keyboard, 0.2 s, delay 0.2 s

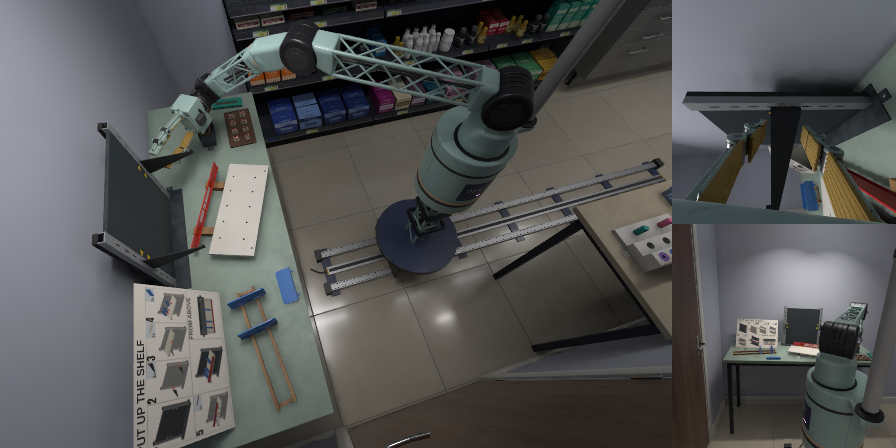R -597 908 724, -35 9 -93, 16 99 4, 69. Base. Camera 1121, 2 89 45, 100 -2 0

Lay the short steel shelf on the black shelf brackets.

> d31 r1 w28 k2 e1 l1 x39
